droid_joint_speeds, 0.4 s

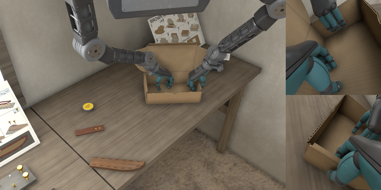R joints -8 59 -62 93 -112 18 117, 154 -292 32, -3 -17 -98, 17 97 -17, 5, tips 16 37 122, 21 57 123, 5 59 123, -12 60 122. L joints 3 2 -62 63 30 -30 -40, 223 -130 17, 1 0 -100, -15 99 0, 35, tips 15 -23 124, 21 -72 125, 4 -75 125, -12 -76 121. Torso joints 651. Base. Camera -913 240 966, 74 -17 -65, -21 -98 1

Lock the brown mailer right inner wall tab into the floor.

[-0.31, -0.06, 0.37, -0.09, 0.97, -0.05, -1.21, 1.00, 0.000, 0.004, 0.000, 0.000, -0.005, -0.002, -0.001, -0.007, 0.001, 0.000, -0.013, -0.002, 0.00, 0.00, 0.00, 0.00, 0.00, 0.00, 0.00, 0.59, 0.000, 0.000, 0.000, 0.000, 0.000, 0.000, 0.000, 0.000, 0.000, 0.000, 0.000, 0.000, 0.001, 0.000, 0.000, 0.000]
